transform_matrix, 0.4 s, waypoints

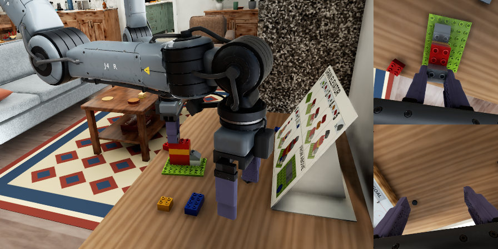R 600 -240 958, 0 0 -100, 0 100 0, 94. L 272 62 850, 0 0 -100, 35 -94 0, 30. Base. Camera 743 -628 1266, -48 78 -41, 86 50 -5
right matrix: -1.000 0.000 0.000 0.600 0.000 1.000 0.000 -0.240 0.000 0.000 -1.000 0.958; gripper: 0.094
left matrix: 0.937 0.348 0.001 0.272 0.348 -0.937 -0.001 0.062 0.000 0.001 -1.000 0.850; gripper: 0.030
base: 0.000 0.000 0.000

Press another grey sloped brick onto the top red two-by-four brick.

right matrix: -1.000 0.000 0.000 0.601 0.000 1.000 0.000 -0.240 0.000 0.000 -1.000 0.958
left matrix: 0.937 0.349 0.000 0.273 0.349 -0.937 -0.001 0.063 -0.001 0.001 -1.000 0.851; gripper: 0.045
